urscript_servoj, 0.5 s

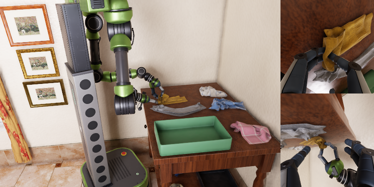R joints -66 -38 117 -67 -75 -18, 326 -63 823, 70 45 -56, -55 84 0, 90, tips 0 -54 145, 12 53 147, -12 53 147. L joints -22 -13 107 39 -43 135, 448 -5 799, 22 -28 -93, 59 -73 36, 3, tips 0 9 142, 12 -11 145, -12 -11 144. Torso joints 629. Base. Camera -327 -1252 1542, 39 81 -43, 89 -46 -5
servoj([-1.1522, -0.6617, 2.0352, -1.1657, -1.3022, -0.3154]) # right
rq_move(74) # right
set_thumb([0.000, -0.054, 0.145]) # right
set_index([0.012, 0.053, 0.147]) # right
set_middle([-0.012, 0.053, 0.147]) # right
servoj([-0.3836, -0.2232, 1.8602, 0.6772, -0.7507, 2.3488]) # left
rq_move(249) # left
set_thumb([0.000, 0.009, 0.142]) # left
set_index([0.012, -0.011, 0.145]) # left
set_middle([-0.012, -0.011, 0.144]) # left
set_torso([0.629])
set_base([0.000, 0.000, 0.0000])

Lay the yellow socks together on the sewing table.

rq_move(73) # right
set_index([0.012, 0.054, 0.147]) # right
servoj([-0.4741, -0.0471, 1.8559, 0.2884, -1.1678, 2.7066]) # left
rq_move(255) # left
set_thumb([0.000, -0.013, 0.129]) # left
set_index([0.012, 0.009, 0.136]) # left
set_middle([-0.012, 0.008, 0.135]) # left
set_base([0.000, 0.000, 0.0003])
